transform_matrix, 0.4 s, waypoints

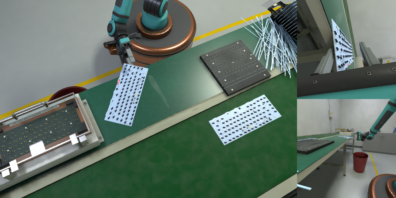R 680 66 803, 76 64 -9, 7 6 100, 60. Camera 1344 334 1780, -46 -12 -88, -31 95 3
matrix: -0.645 0.067 0.761 0.680 0.764 0.060 0.642 0.066 -0.003 0.996 -0.090 0.803; gripper: 0.060

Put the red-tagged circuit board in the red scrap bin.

matrix: -0.645 0.066 0.761 0.683 0.764 0.059 0.642 0.070 -0.002 0.996 -0.089 0.803
